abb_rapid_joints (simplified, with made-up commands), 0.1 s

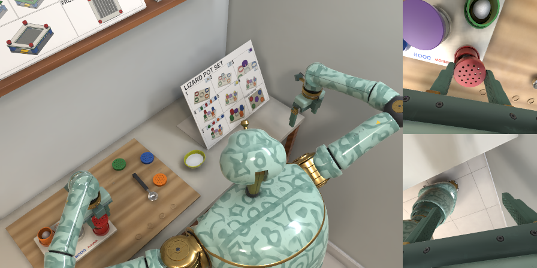R joints 40 130 -26 124 152 -94 39, 305 -458 185, -1 1 -100, 0 -100 -1, 110. L joints 91 75 -70 119 137 -125 98, 419 358 94, 0 -1 -100, 18 -98 0, 53. Torso joints 259. Base. Camera -231 405 1199, 52 -37 -77, -58 -81 0
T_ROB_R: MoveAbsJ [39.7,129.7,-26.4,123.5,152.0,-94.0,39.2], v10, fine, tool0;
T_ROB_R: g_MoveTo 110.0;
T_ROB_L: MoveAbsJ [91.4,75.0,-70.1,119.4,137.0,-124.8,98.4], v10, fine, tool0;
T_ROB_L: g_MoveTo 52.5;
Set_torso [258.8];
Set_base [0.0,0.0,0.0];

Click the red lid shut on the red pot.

T_ROB_L: MoveAbsJ [91.1,75.9,-69.8,118.7,136.5,-124.8,97.0], v100, fine, tool0;
T_ROB_L: g_MoveTo 42.2;
